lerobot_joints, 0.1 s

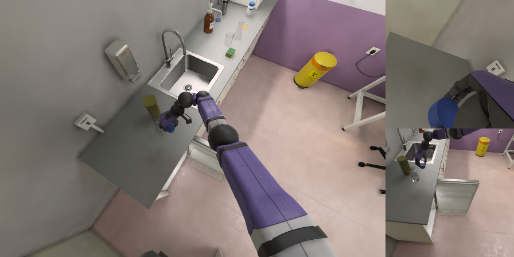R joints 46 49 26 -79 -52 -24, 501 -247 1118, 1 0 -100, 62 78 1, 41, tips 16 16 122, 24 73 123, 7 72 123, -8 28 65, -17 31 57. Torso joints 593. Base. Camera 229 -50 1852, 19 -33 -92, -86 -50 0
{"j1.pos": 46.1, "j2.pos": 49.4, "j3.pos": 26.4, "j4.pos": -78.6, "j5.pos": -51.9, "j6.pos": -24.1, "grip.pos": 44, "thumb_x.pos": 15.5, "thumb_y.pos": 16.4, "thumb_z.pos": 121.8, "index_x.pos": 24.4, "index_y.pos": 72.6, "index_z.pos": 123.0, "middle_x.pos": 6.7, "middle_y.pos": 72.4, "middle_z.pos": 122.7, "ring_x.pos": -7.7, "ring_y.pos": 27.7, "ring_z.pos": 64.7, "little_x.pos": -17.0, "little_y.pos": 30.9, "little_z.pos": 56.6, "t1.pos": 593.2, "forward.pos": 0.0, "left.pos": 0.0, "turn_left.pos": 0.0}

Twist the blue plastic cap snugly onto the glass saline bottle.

{"j1.pos": 45.9, "j2.pos": 49.9, "j3.pos": 25.5, "j4.pos": -78.2, "j5.pos": -52.4, "j6.pos": -24.7, "grip.pos": 28, "thumb_x.pos": 17.4, "thumb_y.pos": 40.7, "thumb_z.pos": 115.6, "index_x.pos": 22.7, "index_y.pos": 59.9, "index_z.pos": 120.9, "middle_x.pos": 6.1, "middle_y.pos": 59.7, "middle_z.pos": 118.6, "ring_x.pos": -7.8, "ring_y.pos": 27.7, "ring_z.pos": 63.8, "little_x.pos": -16.6, "little_y.pos": 31.1, "little_z.pos": 57.1, "t1.pos": 593.2, "forward.pos": 52.5, "left.pos": 0.0, "turn_left.pos": 0.0}
